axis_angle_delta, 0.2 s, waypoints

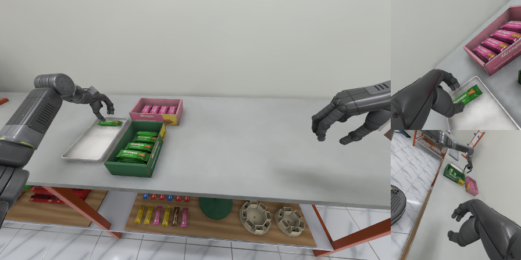R 472 -295 975, 2 4 -100, 31 95 4, 31, tips 15 24 125, 24 70 125, 6 70 125, -10 40 66, -21 39 59. L 716 446 837, 3 0 -100, -100 7 -3, 37, tips 15 -21 125, 24 -73 126, 7 -73 126, -10 -40 66, -21 -39 59. Base. Head 4 28. Camera 204 6 1220, 75 6 -66, 7 -100 -2

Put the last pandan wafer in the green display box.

right position: 0.0 0.1 0.0; gripper: 3.1; thumb: 0.0 0.0 0.0; index: 0.0 0.0 0.0; middle: 0.0 0.0 0.0; ring: 0.0 0.0 0.1; little: 0.0 0.0 0.0
left position: -0.3 0.2 -2.5; rotation: -0.21 -0.81 0.54 0.1; gripper: 3.9; thumb: 0.0 0.0 0.0; index: -0.1 -0.1 0.0; middle: 0.0 -0.1 0.0; ring: 0.0 0.0 0.0; little: 0.0 0.0 0.0
base: 0.0 0.0 0.0
